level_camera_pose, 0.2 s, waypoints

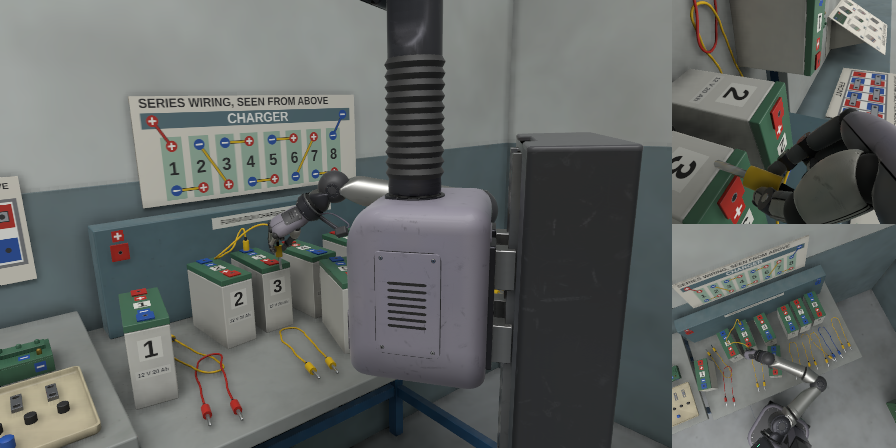R -143 291 1044, -30 76 57, -87 1 -49, 4, tips 12 27 104, 13 50 105, 6 38 53, -8 36 47. Base. Camera 503, -1 22 97, 100 4 0
R464573511470576557413501451004t500500500i500500500m500500500r500500500 B500500500

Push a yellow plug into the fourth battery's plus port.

R468562527474574562408501460000t502514495i502486495
